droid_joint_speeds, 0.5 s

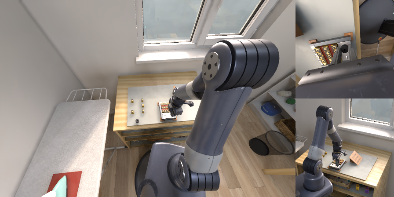R joints -16 33 114 0 33 79, 380 90 64, 0 0 -100, -90 -44 0, 23. Torso joints 509. Base. Head 15 55. Camera 11 172 724, 55 15 -82, 26 -97 0

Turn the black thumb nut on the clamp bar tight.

[0.00, 0.00, 0.00, 0.00, -0.01, 2.07, 0.86, 0.000, 0.000, 0.000, 0.000, 0.00, 0.00]
